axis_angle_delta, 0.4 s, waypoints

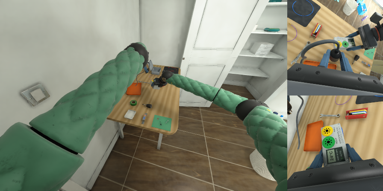R 985 15 125, 52 39 -76, 32 -91 -25, 65. L 1068 110 231, -9 -54 -83, -98 -12 18, 31. Camera 155 11 658, 77 11 -62, 14 -99 0

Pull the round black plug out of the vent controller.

right position: -5.2 -6.4 -4.7; rotation: -0.51 -0.60 0.62 13.8; gripper: 5.5
left position: -0.1 4.2 -4.5; rotation: 0.81 -0.20 -0.55 16.3; gripper: 0.0
